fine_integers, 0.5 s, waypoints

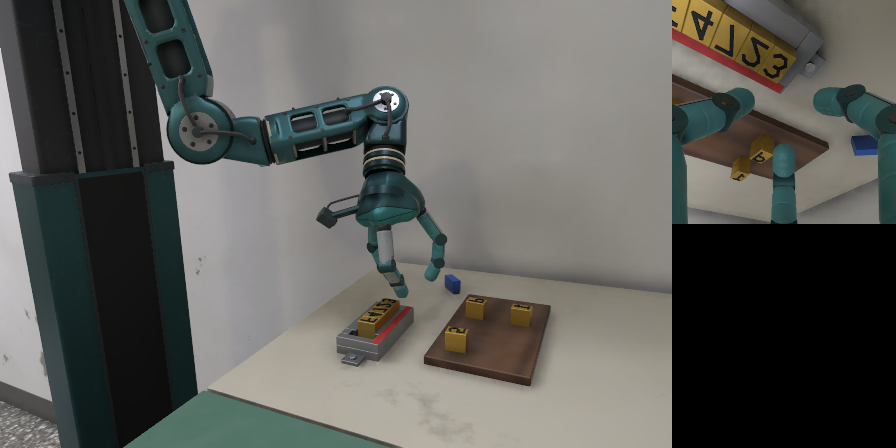R 371 213 889, 15 16 -97, -29 95 11, 49, tips 0 -33 153, 28 16 152, -29 16 153. Camera 745 -367 1129, -64 73 -22, 76 65 -4
37121,21296,88948,-4200,29265,2117,4903,0,-3276,15251,2836,1637,15235,-2853,1647,15296

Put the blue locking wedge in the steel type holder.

36847,37359,88580,-4985,25945,5277,4931,0,-3233,15249,2832,1625,15230,-2808,1611,15290
